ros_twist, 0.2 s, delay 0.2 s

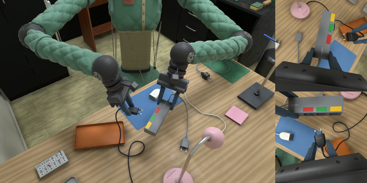R 911 -44 114, 11 35 -93, 96 -29 1, 33. L 896 102 117, 43 -26 -86, -51 -86 0, 45. Camera 1399 -25 749, -67 2 -74, 3 100 0

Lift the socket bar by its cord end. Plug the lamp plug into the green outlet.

right_twist: {linear: {x: 0.049, y: 0.074, z: 0.006}, angular: {x: 0.01, y: 0.01, z: -0.26}}
right_gripper: {position: 0.024}
left_twist: {linear: {x: 0.000, y: -0.002, z: 0.000}, angular: {x: 0.00, y: 0.00, z: 0.00}}
left_gripper: {position: 0.035}
